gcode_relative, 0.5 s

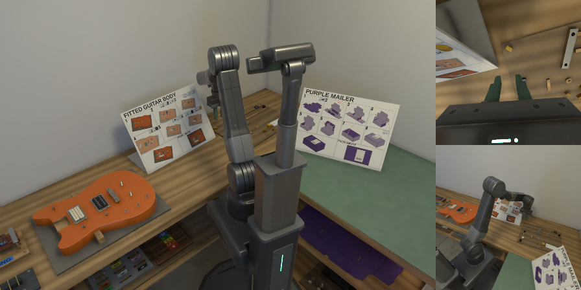R 582 -122 975, -1 0 -100, 16 -99 -1, 28. Base. Camera -783 451 1869, 75 -31 -59, -40 -91 -4

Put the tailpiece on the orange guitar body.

G91 G1 X48.3 Y-105.4 Z-4.2 A-0.1 B-0.4 C-0.8 S28.0
